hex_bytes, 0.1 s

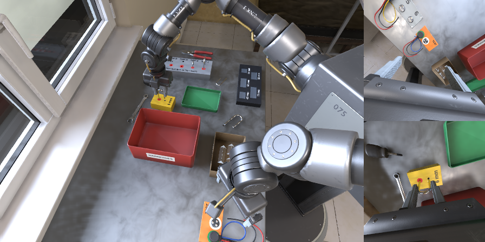R -120 757 663, 0 100 0, 96 0 -29, 33. L 109 588 154, 0 100 0, -45 0 90, 110. Camera 846, -3 83 56, 100 4 0

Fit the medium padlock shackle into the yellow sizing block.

800800833800800800FFF800800800800800800000
